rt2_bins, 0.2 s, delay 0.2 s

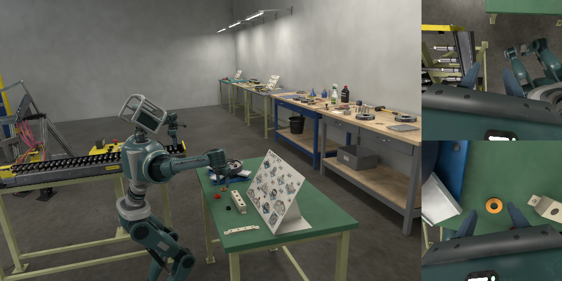R 440 -193 39, 0 1 -100, 26 -97 0, 65. L 342 297 202, 1 -1 -100, -51 -86 1, 50. Base. Camera -357 -1586 819, 45 85 -29, 87 -49 -8

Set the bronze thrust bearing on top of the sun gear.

0 128 128 124 128 128 128 105 128 128 128 128 128 128 139 128 128 128
